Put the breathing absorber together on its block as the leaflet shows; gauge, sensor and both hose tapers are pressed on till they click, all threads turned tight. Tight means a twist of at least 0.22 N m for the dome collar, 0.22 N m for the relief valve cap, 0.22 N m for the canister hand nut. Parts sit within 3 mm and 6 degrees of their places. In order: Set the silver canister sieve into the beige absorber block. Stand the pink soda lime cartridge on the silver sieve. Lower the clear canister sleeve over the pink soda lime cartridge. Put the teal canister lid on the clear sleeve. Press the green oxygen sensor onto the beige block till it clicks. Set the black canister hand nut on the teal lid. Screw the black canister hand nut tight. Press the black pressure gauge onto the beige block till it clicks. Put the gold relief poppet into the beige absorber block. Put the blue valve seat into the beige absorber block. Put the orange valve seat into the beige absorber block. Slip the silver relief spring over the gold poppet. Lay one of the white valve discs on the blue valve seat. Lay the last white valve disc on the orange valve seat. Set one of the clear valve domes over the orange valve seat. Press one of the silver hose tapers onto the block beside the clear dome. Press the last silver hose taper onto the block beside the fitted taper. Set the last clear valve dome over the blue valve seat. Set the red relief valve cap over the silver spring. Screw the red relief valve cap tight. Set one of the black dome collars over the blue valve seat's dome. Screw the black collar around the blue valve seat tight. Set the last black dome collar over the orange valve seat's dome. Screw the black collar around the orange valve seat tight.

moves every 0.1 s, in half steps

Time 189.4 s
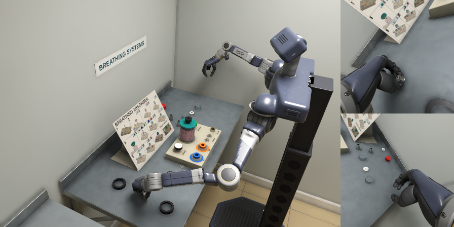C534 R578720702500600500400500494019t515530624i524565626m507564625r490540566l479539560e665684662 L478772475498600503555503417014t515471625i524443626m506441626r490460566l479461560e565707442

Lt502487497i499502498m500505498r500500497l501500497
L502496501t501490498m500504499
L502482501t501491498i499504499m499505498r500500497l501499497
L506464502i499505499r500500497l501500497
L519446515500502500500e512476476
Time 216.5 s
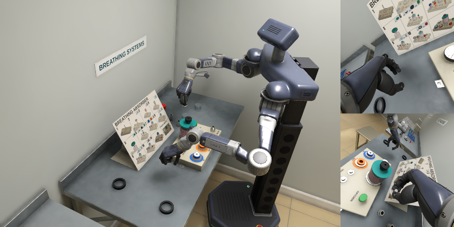C534 R533722605499600498453498412002t515538624i523554625m506556625r490543556l478542551e590688691 L509752509500600500598500480031t515476624i524430625m507430625r490460566l478461560e600702460

R576518423500474500500e479510484
R572522420498474499500e471512476
R567524418498474499500
R559528414500474500500
R550532410500474500500
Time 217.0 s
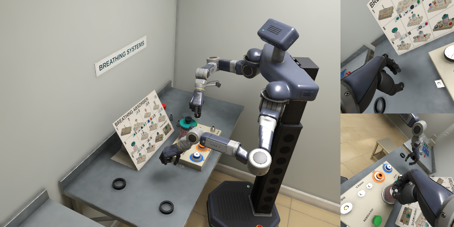C534 R550729582499600498476498403002t515538624i523554625m506556625r490543556l478542551e581691683 L509752509500600500598500480031t515476624i524430625m507430625r490460566l478461560e600703460

R537538406500474500500e442516435
R526546408498474499500e446518428
R520558414498474499500e457526427
R514566431500476500500
R510572453499480502500
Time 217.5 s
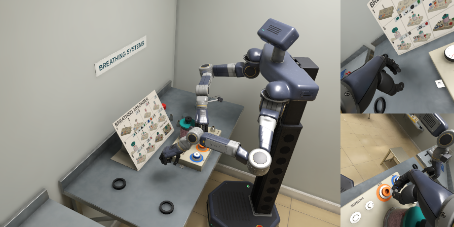C534 R556744560500600498499498400002t515538624i523554625m506556625r490543556l478542551e569697664 L509752509500600500598500480031t515476624i524430625m507430625r490460566l478461560e600702460

R507564475498484501500
R504548491498490501500
R502528501
R501512502500498500500
hold
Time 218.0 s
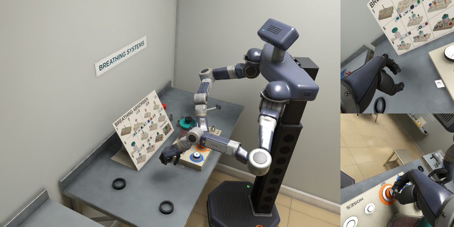C534 R556754557500600498506498400002t515538624i523554625m506556625r490543556l478542551e569704660 L509752509500600500598500480031t515476624i524430625m507430625r490460566l478461560e600702460

hold
Rt499512495i499494498
hold
hold
hold
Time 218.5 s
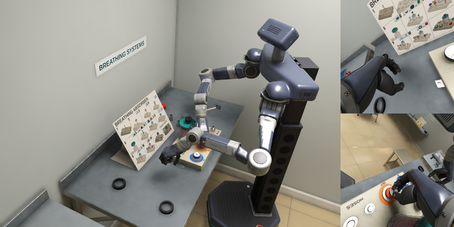C534 R556754557500600498506498400002t514538624i524554625m506556625r490543556l478542551e569704660 L509752509500600500598500480031t515476624i524430625m507430625r490460566l478461560e600702460

hold
R501498502
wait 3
R504504501
R504508501
R504510501e500500500
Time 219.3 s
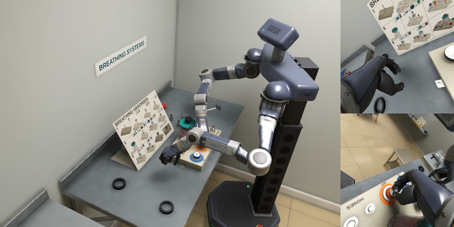C534 R556755557500600498506498400002t514538623i524554625m506556625r490543556l478542551e569704660 L509752509500600500598500480031t515476624i524430625m507430625r490460566l478461560e600702460

R501510502
R501508502
R502508501
R502508501
R502506501
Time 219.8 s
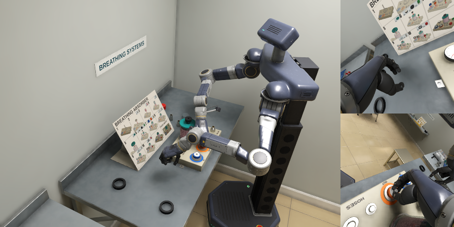C534 R556758557500600498506498400002t514538623i524553625m506556625r490543556l478542551e570705660 L509752509500600500598500480031t515476624i524430625m507430625r490460566l478461560e600702460

Rt501512496m500492496
R503500503
hold
hold
hold
Rt500509497i499496498m500494497
